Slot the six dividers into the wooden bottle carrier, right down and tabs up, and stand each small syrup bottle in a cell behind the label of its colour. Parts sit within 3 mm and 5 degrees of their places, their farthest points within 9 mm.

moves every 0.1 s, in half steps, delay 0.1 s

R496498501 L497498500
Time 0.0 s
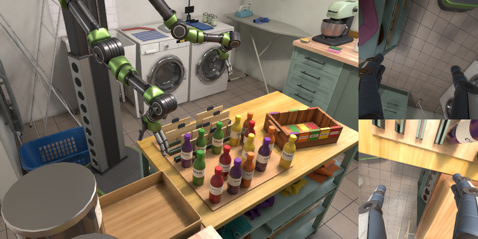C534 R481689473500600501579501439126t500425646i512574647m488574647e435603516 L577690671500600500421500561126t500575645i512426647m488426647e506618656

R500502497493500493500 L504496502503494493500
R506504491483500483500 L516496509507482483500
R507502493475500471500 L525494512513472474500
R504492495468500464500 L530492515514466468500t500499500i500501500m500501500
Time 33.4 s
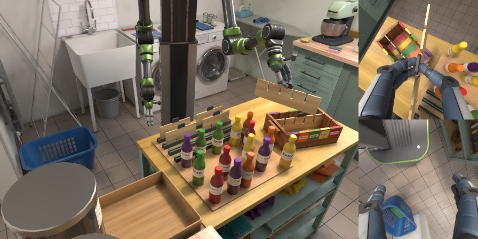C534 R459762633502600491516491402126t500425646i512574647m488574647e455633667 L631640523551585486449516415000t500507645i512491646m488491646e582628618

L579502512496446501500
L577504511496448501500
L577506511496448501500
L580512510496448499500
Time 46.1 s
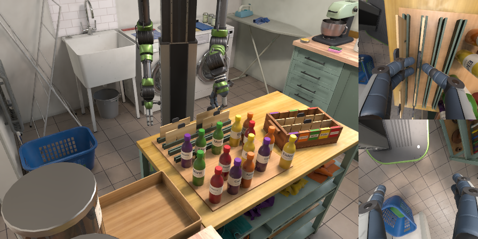C534 R459762633502600491516491402126t500425646i512574647m488574647e455633667 L558685545495600507555508417014t500516645i512485646m488485646e565636641

L501530504t500497500i500503500m500503500
L501544504t500496500m500504500
L501548504t500496500i500503500m500504500
L502536502t500496500i500504500m500504500
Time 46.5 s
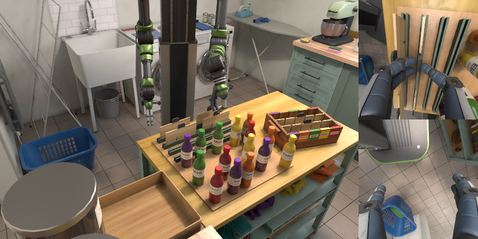C534 R459762633502600491516491402126t500425646i512574647m488574647e455633667 L558689545495600507555509417008t500513645i512487646m488488646e565636641

Lt500496500m500504500
L500508502t500496500i500504500m500504500
Lt500501500i500504500m500499500
Lt500497499i500502500m500503499
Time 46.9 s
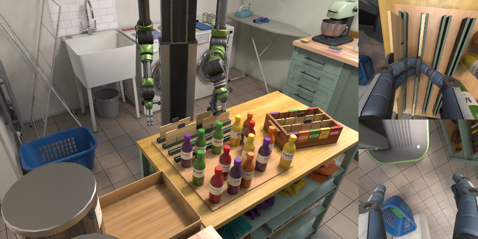C534 R459762633502600491516491402126t500425646i512574647m488574647e455633667 L558693545495600507555508417002t500510646i512490646m488490647e565636641

Lt500487494i500508497m500510496
Lt500479489i500514493m500516493
Lt500478487i500517491m500518491
L500494502i500517491m500519491
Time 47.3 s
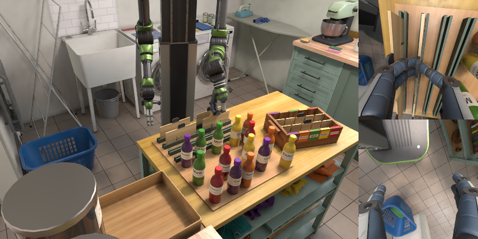C534 R459762633502600491516491402126t500425646i512574647m488574647e455633667 L558693545495600507555508417000t500508644i512491646m488491646e565636642

L500468502
L502436502
L502398500
L504372501
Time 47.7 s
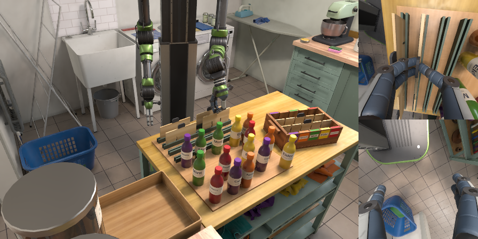C534 R459762633502600491516491402126t500425646i512574647m488574647e455633667 L558688545495600507555508417000t500507644i512491646m488491646e565636642

L508354500500498500500
L516350500502494500500
L537354498502484500500
L561364493502476500500
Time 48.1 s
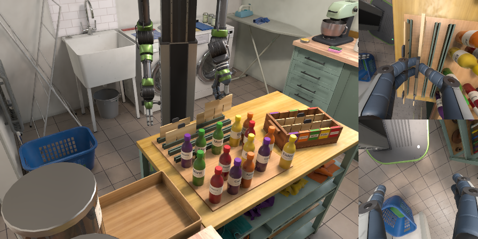C534 R459762633502600491516491402126t500425646i512574647m488574647e455633667 L560666545495600506556508418000t500507644i512491646m488491646e565636638

L589384489502464500500
L610408486502456500500
L625436483502450500500
L631458482500448500500
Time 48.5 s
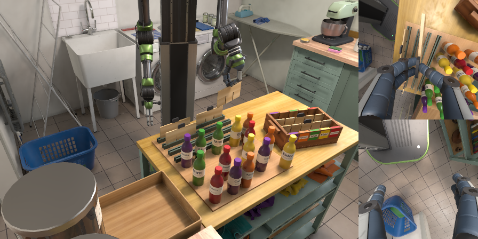C534 R459762633502600491516491402126t500425646i512574647m488574647e455633667 L573649543493600506571509430000t500507644i512491646m488491646e566634629

L633476483500448500500
L635486483500448498500
L635494483500446498500
L635496481500446498500t500480489i500518491
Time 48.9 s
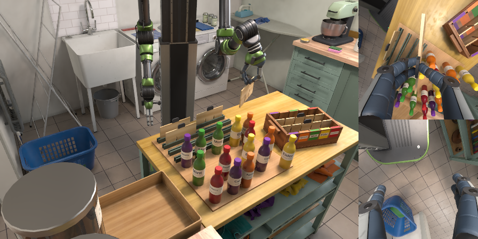C534 R459762633502600491516491402126t500425646i512574647m488574647e455633667 L594645540491600504587510452000t500507644i512491646m488491646e572631621

L635498481500446500500
L635500481500446500500
L635504483500446500500
L633510483500448500500
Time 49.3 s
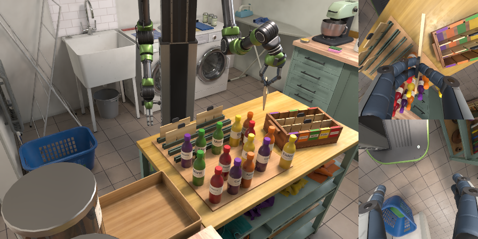C534 R459762633502600491516491402126t500425646i512574647m488574647e455633667 L615645536490599502597510480000t500507644i512491646m488491646e580627614

L633522483500448500500
L631538482500448500500
L618566483500452498500
L599590487498460498500
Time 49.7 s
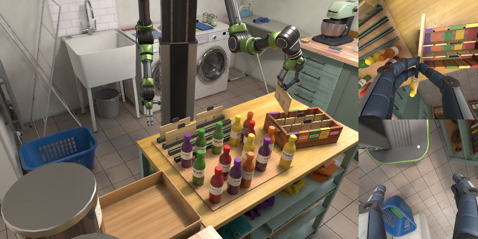C534 R459762633502600491516491402126t500425646i512574647m488574647e455633667 L635649533489599499599511508000t500507644i512491646m488491646e589621607

L570604491498472498500
L542600495498482498500
L518572500
hold
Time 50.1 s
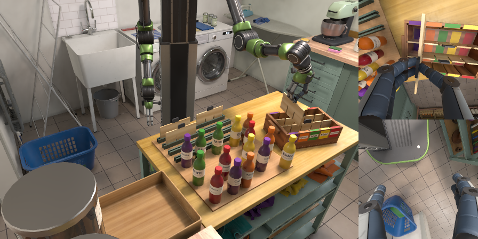C534 R459762633501600491516491402126t500425646i512574647m488574647e455633667 L647664531490599498597511523000t500507644i512491646m488491646e595617604

hold
hold
hold
hold
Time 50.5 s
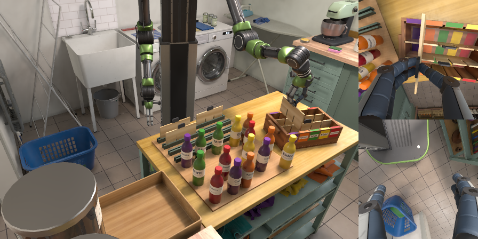C534 R459762633502600491516491402126t500425646i512574647m488574647e455633667 L647668531490599497597510524000t500507644i512491646m488491646e595617604

hold
hold
Lt500481490
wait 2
L498500502497500503500
L496502499497500505500
L498504500
L498504500
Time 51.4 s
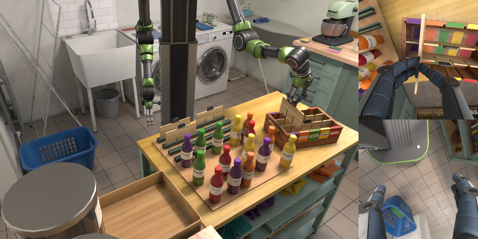C534 R459762633502600491516491402126t500425646i512574647m488574647e455633667 L647668531489599497596511524000t500507644i512491646m488492646e595617604

L498508502
L498512502
L498518502
L498520502
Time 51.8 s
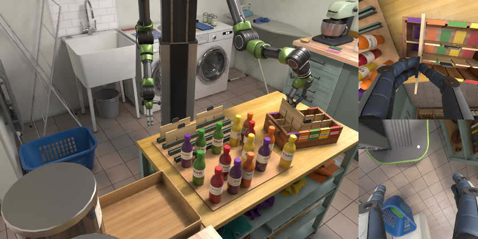C534 R459762633501600491516491402126t500425646i512574647m488574647e455633667 L647669531488599496596513524000t500507644i512491646m488492646e596617604

L500516502
hold
hold
hold
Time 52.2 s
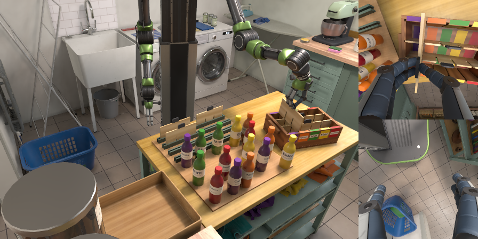C534 R459762633502600491516491402126t500425646i512574647m488574647e455633667 L647671530488599496596513524000t500507644i512492646m488492646e596617604

hold
L497494503
L497482505
L497472503
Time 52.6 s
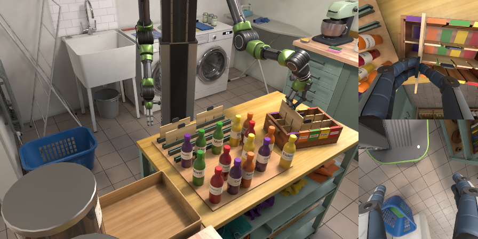C534 R459762633502600491516491402126t500425646i512574647m488574647e455633667 L647672530488599496596513524000t500507644i512492646m488492646e596617604

L497466503
L498472502
hold
L500492502
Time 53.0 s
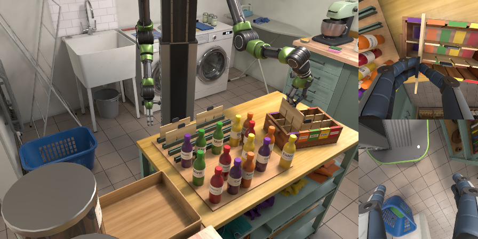C534 R459762633501600491516491402126t500425646i512574647m488574647e455633667 L647668531488599496596513524000t500508644i512492646m488492646e596617605

L500496502
hold
hold
L500504502498500500500t500481490i500519490m500519490
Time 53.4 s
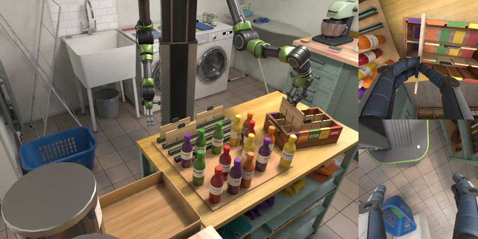C534 R459762633501600491516491402126t500425646i512574647m488574647e455633667 L647667531488599496596513524000t500508644i512492646m488492646e596617604

L500510502
L500516502
L499518504
L499520504
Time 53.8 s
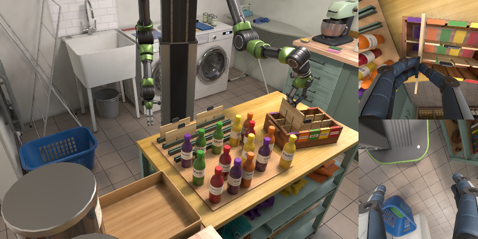C534 R459762633502600491516491402126t500425646i512574647m488574647e455633667 L647669530488599495596513524000t500508644i512492646m488492646e596617605

L498522502
L498516502
hold
hold
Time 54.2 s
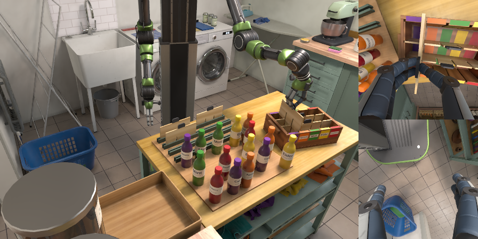C534 R459762633502600491516491402126t500425646i512574647m488574647e455633667 L647672531488599495596513524000t500508644i512492646m488492646e596617605

hold
hold
L500520502
L500540502
L498558502
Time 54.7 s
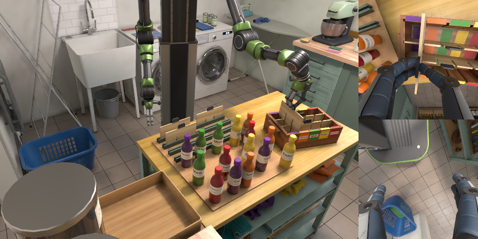C534 R459762633502600491516491402126t500425646i512574647m488574647e455633667 L647673531488599495596513524000t500508644i512492646m488492646e595617605

L498566502
L498572502
L498572502
L498564502
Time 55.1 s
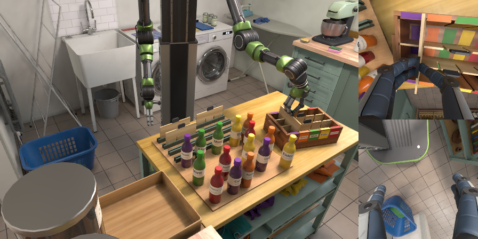C534 R459762633502600491516491402126t500425646i512574647m488574647e455633667 L647683530488599495596513524000t500508644i512492646m488492646e596617604

L498554502
L498542502
L498534502
hold
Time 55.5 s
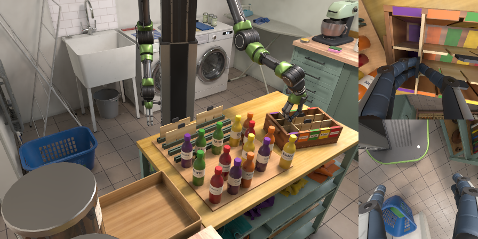C534 R459762633502600491516491402126t500425646i512574647m488574647e455633667 L647691531488599495596513524000t500508644i512492646m488492646e596616603

L498514502
hold
hold
hold
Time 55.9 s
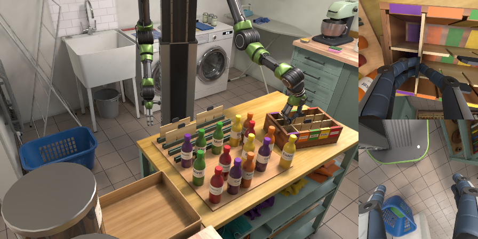C534 R459762633502600491516491402126t500425646i512574647m488574647e455633667 L647693531488599495596513524000t500508644i512492646m488492646e597616603

hold
L500500502t500491496i500510496m500510496
L500496502t500501500i500501500m500501500
Lt500501500i500499500m500499500
L498496502t500502500i500497500m500497500
Lt500503500i500496500m500496500
